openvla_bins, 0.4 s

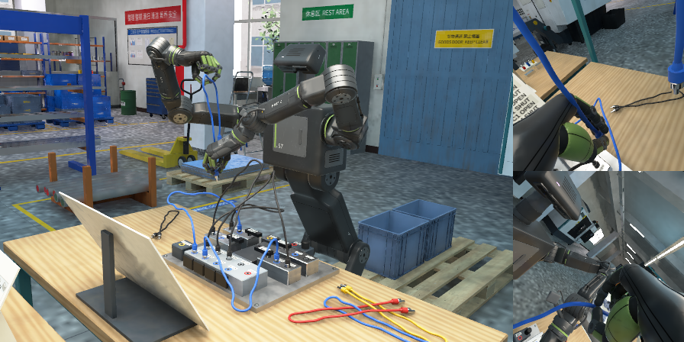R -135 -287 1511, 49 86 -14, 83 -51 -24, 0, tips 18 34 107, 20 50 108, 7 45 63, -10 43 56, -22 42 51. L -130 -3 1551, -10 83 55, 99 1 17, 4, tips 17 -39 124, 24 -54 124, 6 -61 125, -10 -41 58, -21 -40 54. Base. Camera 612, 3 -97 -23

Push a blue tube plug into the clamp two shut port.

132 155 134 128 131 129 0 128 128 128 128 128 128 128 128 128 128 128 128 128 128 128 150 158 124 121 110 131 0 127 128 128 128 128 128 128 128 128 127 127 128 128 127 127 128 128 128
